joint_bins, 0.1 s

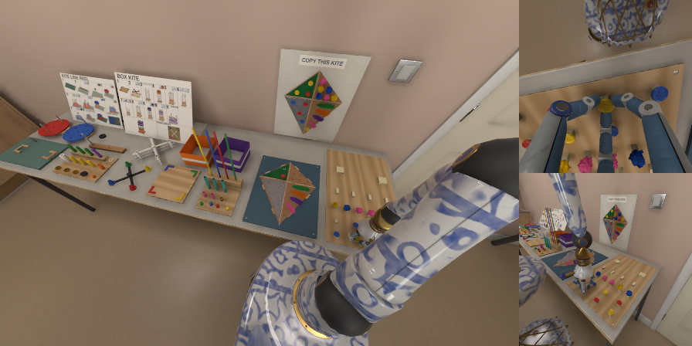R joints 35 32 1 134 -1 14 -81, 327 -177 772, 0 0 -100, 66 75 0, 20, tips 0 -17 147, 16 9 147, -15 10 147. Torso joints 503. Base. Camera 12 169 1519, 58 15 -80, 25 -97 0

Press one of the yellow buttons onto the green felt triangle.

128 124 128 129 128 131 129 9 128 127 128 129 128 128 127 128 128 128 128 128 128
